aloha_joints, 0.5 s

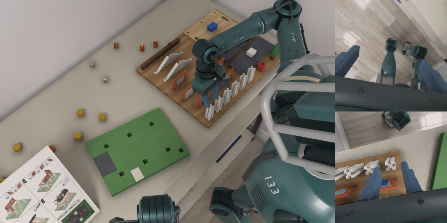R joints 98 88 -100 131 -76 92 -104, 271 -316 137, -21 14 -97, 54 84 1, 36. L joints 102 52 -78 123 -71 104 -106, 350 187 261, 0 0 -100, 0 -100 0, 110. Torso joints 369. Base. Camera 295 368 1114, 10 -53 -84, -98 -18 0
[1.788, 0.905, -1.366, 2.142, -1.247, 1.808, -1.852, 1.00, 1.719, 1.528, -1.742, 2.290, -1.335, 1.601, -1.807, 0.33, 0.369, 0.000, 0.000, 0.000]

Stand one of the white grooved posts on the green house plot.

[1.787, 0.905, -1.366, 2.143, -1.248, 1.807, -1.852, 1.00, 1.714, 1.529, -1.753, 2.294, -1.341, 1.590, -1.796, 0.33, 0.370, 0.000, 0.000, 0.000]
